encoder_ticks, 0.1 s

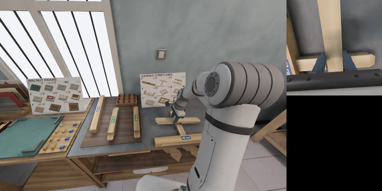R joints -1 18 116 8 48 -111, 502 28 55, -4 10 -99, 96 28 -1, 39. Torso joints 412. Base. Camera 9 166 618, 79 15 -60, 18 -98 0
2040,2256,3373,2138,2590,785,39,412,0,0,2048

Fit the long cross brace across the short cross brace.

2035,2254,3374,2134,2589,792,30,412,0,0,2048
